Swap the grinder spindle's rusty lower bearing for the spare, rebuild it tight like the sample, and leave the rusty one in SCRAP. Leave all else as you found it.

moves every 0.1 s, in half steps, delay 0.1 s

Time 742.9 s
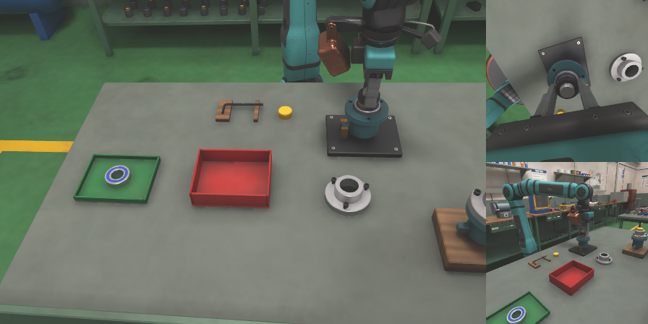C547 R552638420500600500496500400040

R500498502500358500500
R500498500500356500500
R500498500500356500500
R500498500500356500500
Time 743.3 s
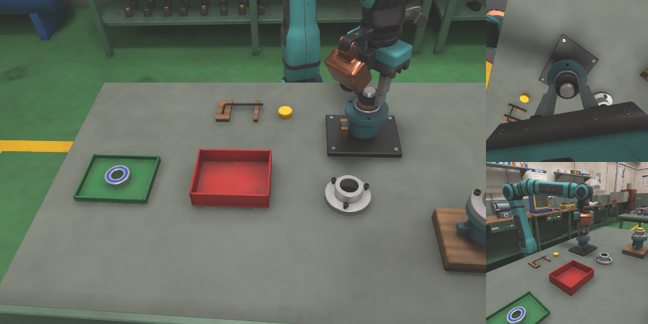C547 R552638420500600500572500430040

R500498500500356500500
R502498499498356501500
R502498500498358500500
R502498498498358500500
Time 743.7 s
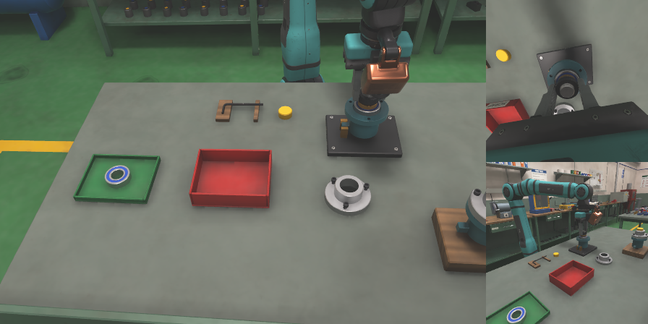C547 R552638420500600500600500507040

R502498498498358500500
R503498499498356499500
R503498499498356499500
R503498500499356499500
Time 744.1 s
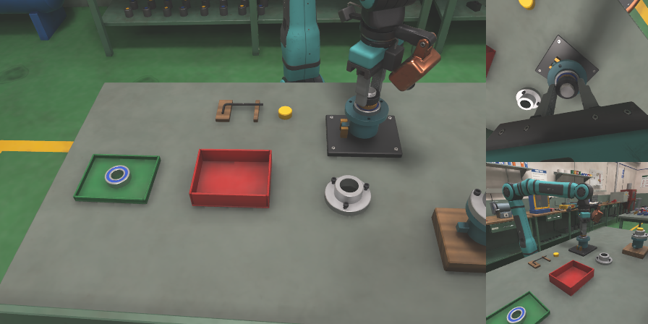C547 R552638420500600501553500584040

R504498500499356498500
R504498500499356498500
R504498501500356498500
R504498500500358498500
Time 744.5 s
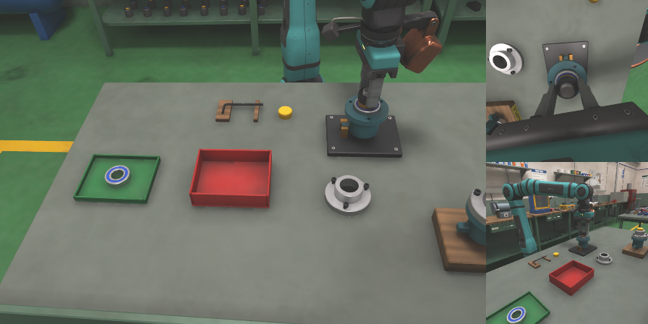C547 R552638420500600500473500596040

R504498501500358500500
R504498502500358500500
R503498503500356500500
R504498502500364500510
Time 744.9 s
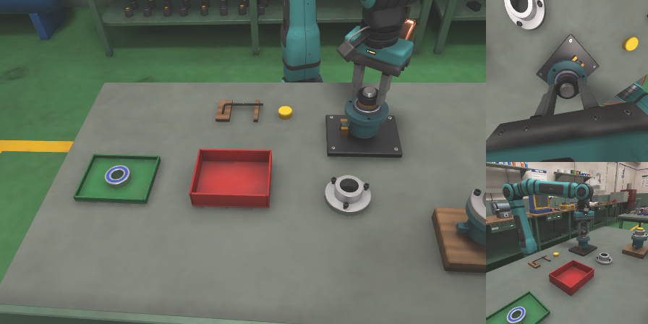C547 R552638420499600500416500554040

R504498503500402500509
hold
hold
R500498502500504500500
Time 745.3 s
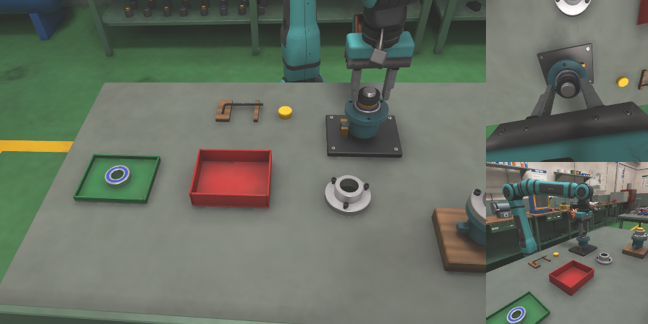C547 R553638420500600500400500504049

R500498502500546500500
R500498502500590500500
R498498502500626500500
R499498502500638498500
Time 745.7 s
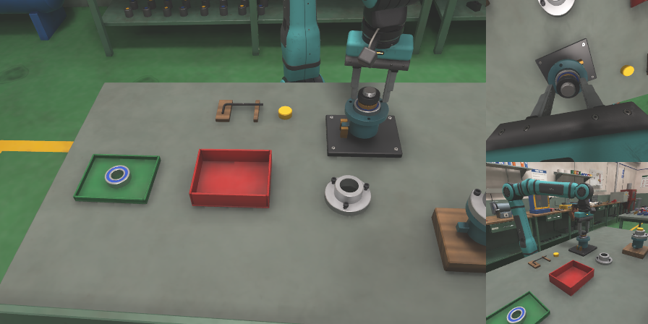C547 R553638420499600500406500533049

R499498503499642498500
R500498503499642498500
R500498503500644500500
R499498502500644500500
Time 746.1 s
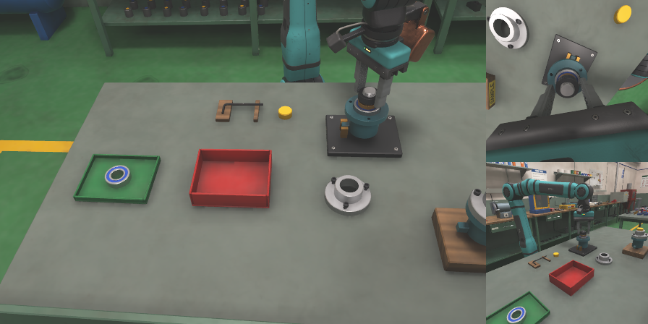C547 R552638420500600500461500592049

R499498502500644500500
R500498502500642500500
R500496502500642500500
R501496502500642500500
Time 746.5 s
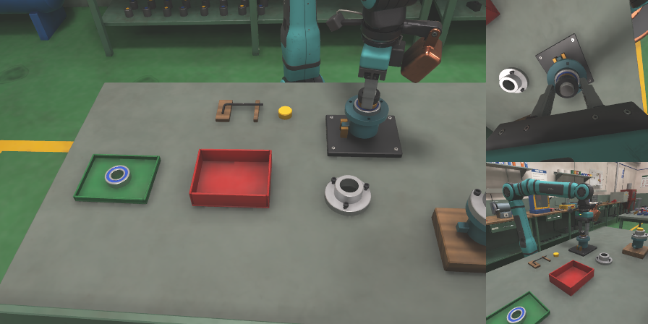C547 R552638420500600501552500586049

R501498502498644501500
R500498503499644501500
R500498503499644502500
R499498502500642500500
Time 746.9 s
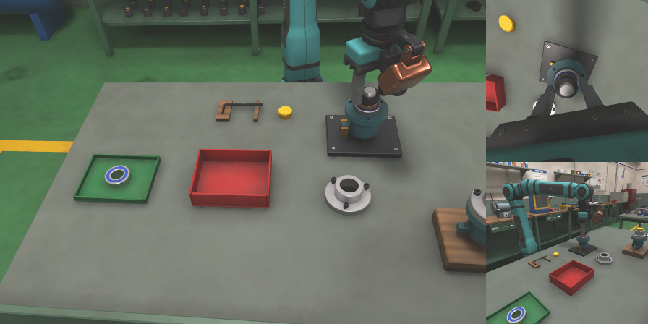C547 R552638420500600500596500529049

R500498502500642500500
R500498502500642500500
R500498502498644500500
R501498502498644501500
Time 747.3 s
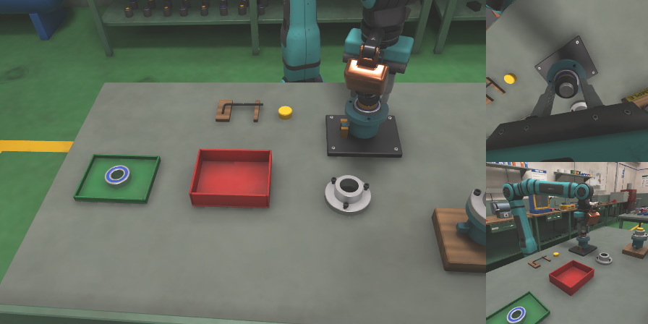C547 R552638420500600500586500448049

R500498503500644500500
R499498502500642500500
R499498502500642500500
R499498502500642500500
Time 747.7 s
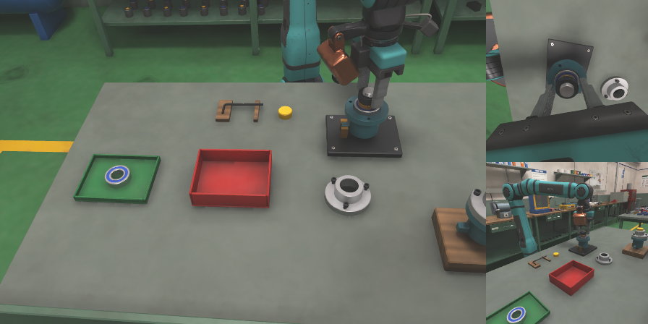C547 R552638420500600500509500400049

R500498502500644500500
R500498502500644500500
R501498502500642500500
R501498502502634499481
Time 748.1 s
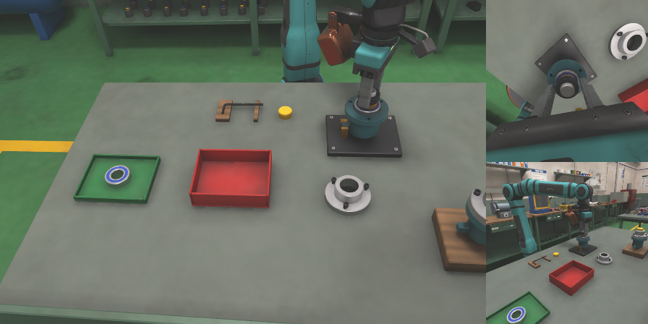C547 R552638420500600500439500420049

R500498503501596499500
R499498502500552500500
R501498503
hold
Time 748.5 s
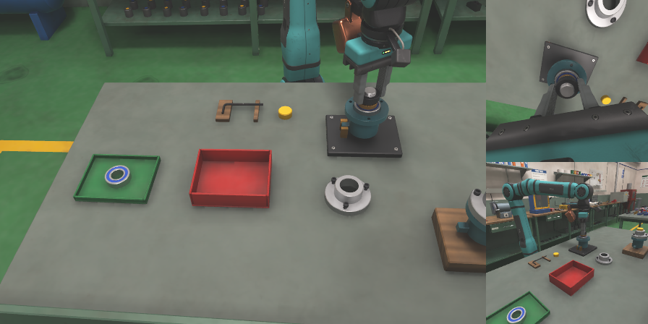C547 R552638420500600500408500462040

hold
hold
R501498503500454500500
R501498503500406500500
R501498503500370500500
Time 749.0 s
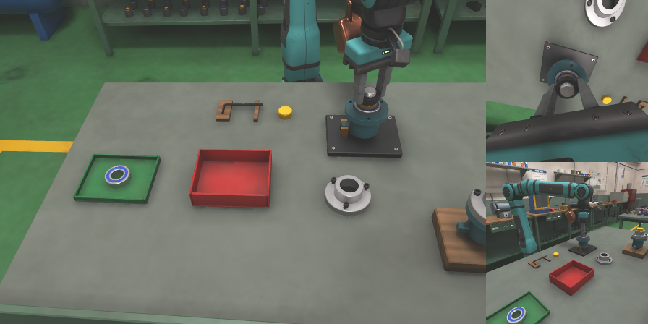C547 R552638420500600500409500458040

R501498503500358500500
R500498503500356500500
R501498502500356500500
R501498502500358500500
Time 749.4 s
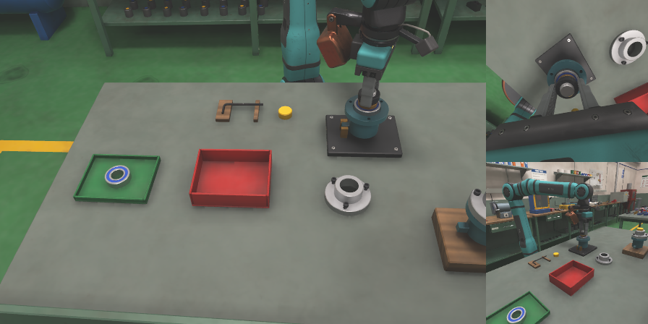C547 R552638420500600500475500403040

R500498502500358500500
R500498502500356500500
R500498500500356500500
R500498500500356500500
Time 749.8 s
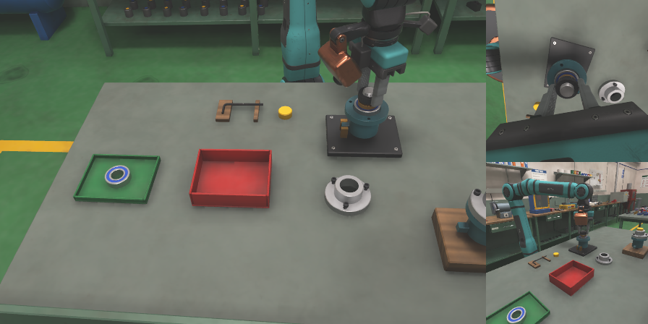C547 R552638420500600500546500411040

R500498500500358500500
R500498500500358500500
R502498499500356500500
R502498500498356500500
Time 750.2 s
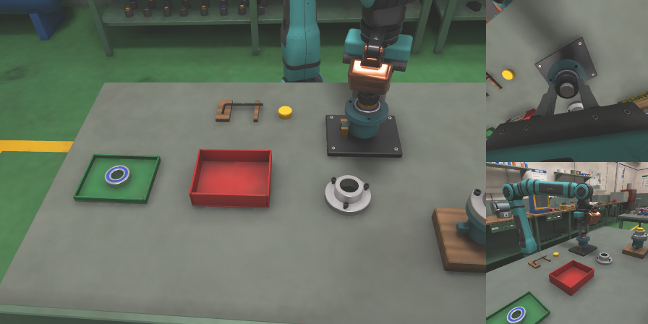C547 R552637420500600500597500475040

R502498500498356500500
R502498500498356500500
R503498499498356499500
R503498499498358499500
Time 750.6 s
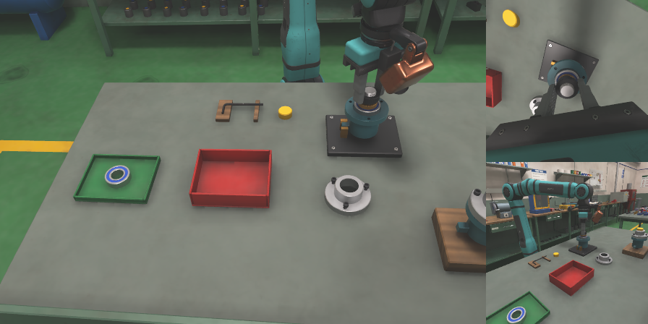C547 R552637420500600500583500556040

R503498500499358499500
R503498501499358498500
R504498500499356498500
R504498501500356498500
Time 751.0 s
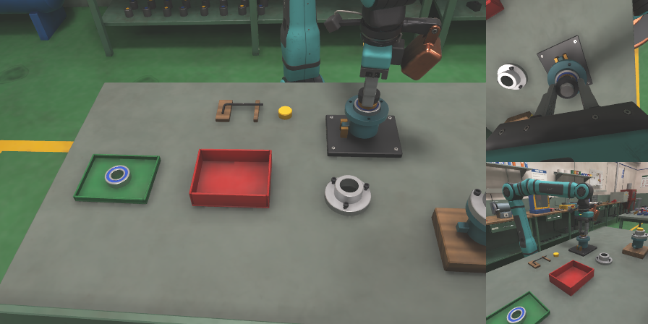C547 R552637420500600500515500599040

R504498500500356498500
R504498501501356498500
R504498502500356500500
R503498503500358500500
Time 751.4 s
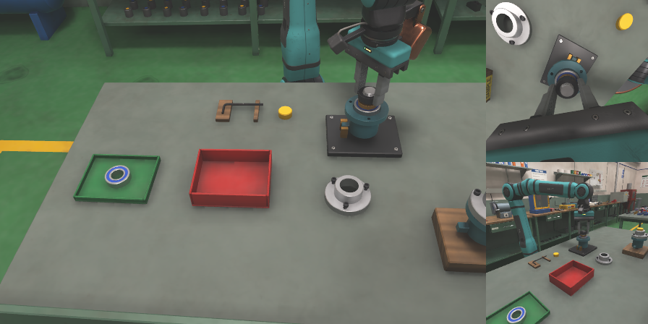C547 R552637420500600500428500570040

R504498502500366500510
R504498503500404500509
R503498503500448500500
R500498502
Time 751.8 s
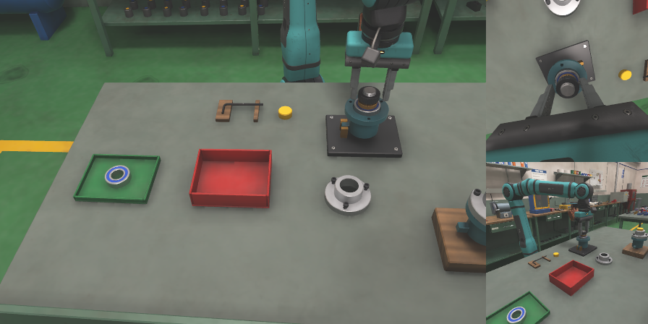C547 R553637420500600500400500507049

R498498502500504500500
R498498502500546500500
R500498502500590500500
R500498502500624500500
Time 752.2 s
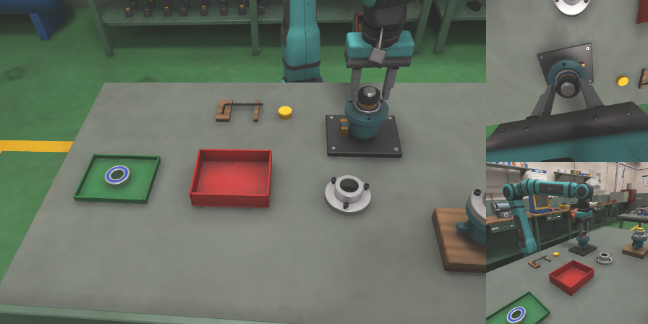C547 R552637420500600500401500517049

R500498502500636500500
R499498503500640500500
R498498501499642498500
R499498501499642499500
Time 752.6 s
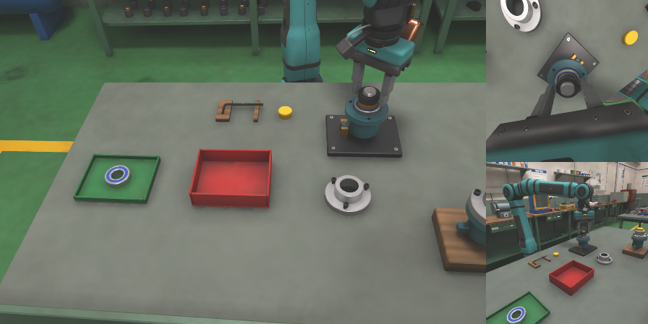C547 R552637420500600500434499575049

R499498502498642499500
R501498503500640500500
R502498502500640500500
R500498502500642500500
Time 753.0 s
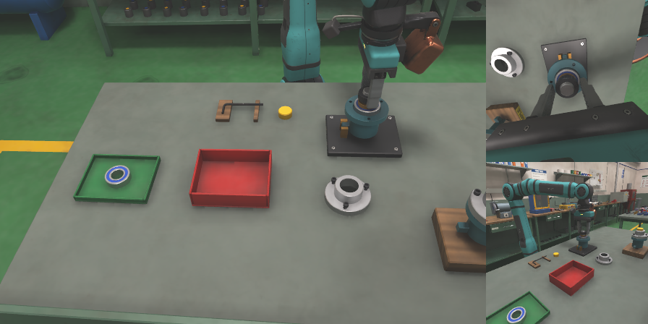C547 R552637420500600500521500598049

R499498503500642500500
R499498503500642500500
R500498503500640500500
R500498503499640502500
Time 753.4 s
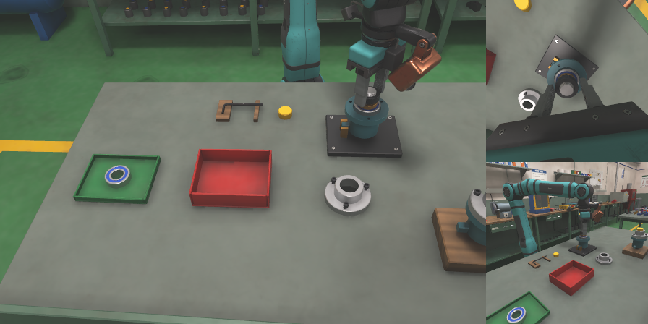C547 R552637420500600501581500559049

R499498502499642502500
R500498502500642500500
R500498502500642500500
R500498502500642500500
